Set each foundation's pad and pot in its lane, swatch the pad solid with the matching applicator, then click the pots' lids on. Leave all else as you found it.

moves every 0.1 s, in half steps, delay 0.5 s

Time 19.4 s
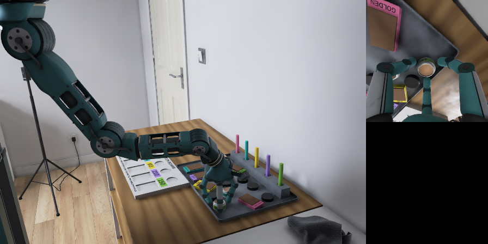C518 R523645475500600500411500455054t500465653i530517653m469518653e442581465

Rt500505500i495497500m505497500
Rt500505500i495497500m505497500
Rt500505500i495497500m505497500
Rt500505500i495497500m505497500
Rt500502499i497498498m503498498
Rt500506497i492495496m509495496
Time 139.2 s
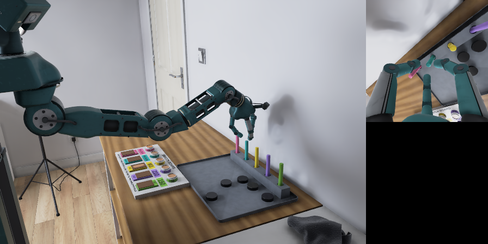C518 R559613544522596519428529437034t500474653i522513653m478513653e475583497

R500518500
R499534497
R499544497
R499554497
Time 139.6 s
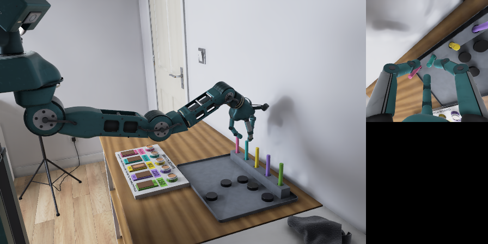C518 R559614544522596519428529436034t500474653i522513653m478513653e475583497

R500556500
R500552500
R500546500
R500536500
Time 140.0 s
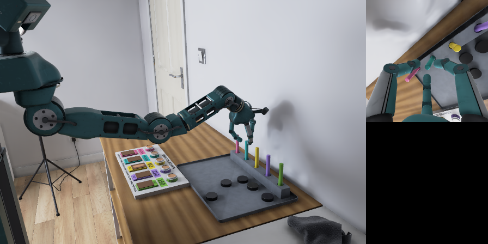C518 R559620543522596519428529436034t500474653i522513653m478513653e474586496

R498526499
R500514500
hold
R500502500
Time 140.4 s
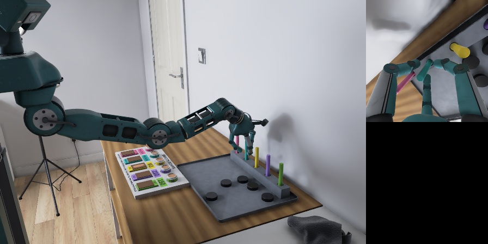C518 R559631543522596519428529436034t500474653i522513653m478513653e473590496

R500500500
hold
hold
Rt500506500i495497500m505497500
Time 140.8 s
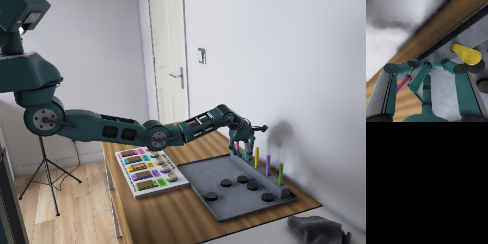C518 R558635543522596519428529436034t500474653i522513653m478513653e473591495

hold
Rt500506500i495497500m505497500
Rt500506500i495497500m505497500
Rt500506500i495497500m505497500
Rt500506500i495497500m505497500
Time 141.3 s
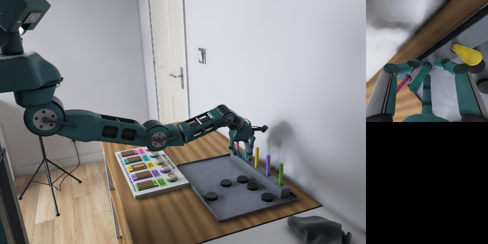C518 R558635543522596519428529436034t500475653i522513653m478513653e473591495

Rt500506499i494497499m505497499
Ri494497499m505497499
Rt500500499i497498499m501500499
Rt500509496i490494494m511494494
